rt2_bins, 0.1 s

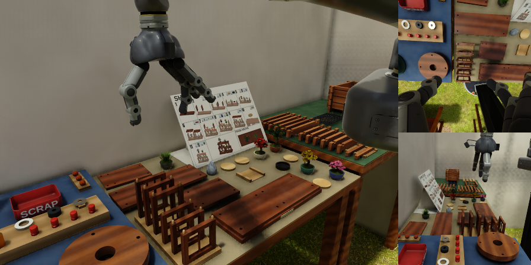R 538 182 340, 0 0 -100, -24 -97 0, 102, tips 0 -64 176, 30 125 157, 0 61 178, -30 125 157. Base. Camera 61 625 524, 60 -72 -35, -78 -63 -3

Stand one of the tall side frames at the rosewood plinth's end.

0 128 128 118 128 128 128 83 128 128 128 128 128 128 128 128 128 128 128 128 128 128 128
